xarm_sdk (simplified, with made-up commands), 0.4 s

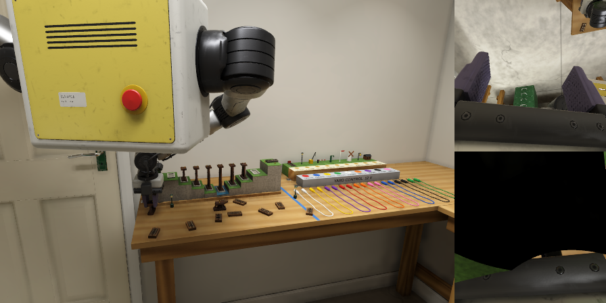R 342 132 41, 15 3 -99, 21 -98 0, 21. L 302 410 602, 0 0 -100, 0 -100 0, 94. Base. Camera -502 -285 444, 96 16 -24, 16 -99 0
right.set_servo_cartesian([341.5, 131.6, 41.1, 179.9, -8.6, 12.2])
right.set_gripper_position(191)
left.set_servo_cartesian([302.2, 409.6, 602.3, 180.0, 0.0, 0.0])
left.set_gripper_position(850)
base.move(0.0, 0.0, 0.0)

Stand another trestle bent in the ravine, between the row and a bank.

right.set_servo_cartesian([341.7, 130.6, 61.1, 179.9, -8.6, 12.2])
right.set_gripper_position(0)
base.move(0.0, 0.1, 0.0)
